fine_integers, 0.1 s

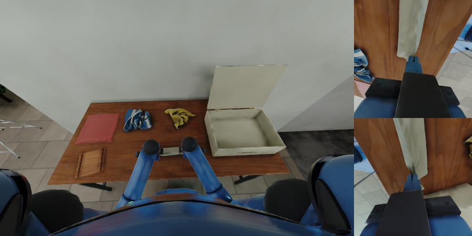R 378 -72 112, 19 0 -98, 98 1 19, 3. L 372 110 112, 19 0 -98, -98 -1 -19, 2. Base. Camera 103 -3 858, 60 -2 -80, -4 -100 0
37828,-7151,11200,21121,21233,2047,271,37153,11011,11245,-21248,21140,-2060,222,0,0,0

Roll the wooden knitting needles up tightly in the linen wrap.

36180,-7081,9483,21319,21431,1706,221,35301,10989,9528,-21431,21325,-1685,292,-2,-7,0
